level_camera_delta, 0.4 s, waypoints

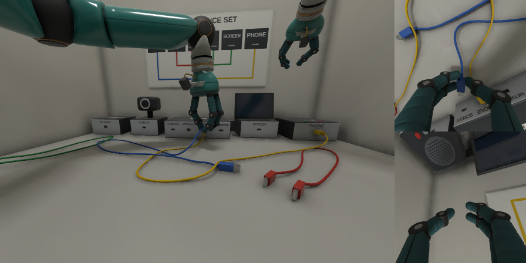R 357 -149 530, 33 62 71, -91 -1 42, 20, tips 0 -19 146, 12 18 147, -12 18 147. L 24 66 381, 6 100 4, -74 2 68, 8, tips 0 16 144, 12 -7 146, -12 -12 145. Base. Head 16 12. Camera 982, 0 21 98, 100 0 0

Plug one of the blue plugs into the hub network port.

R500500500t500499499i500500500m500501500 L438517529499448492492t500482492i500513494m500512495
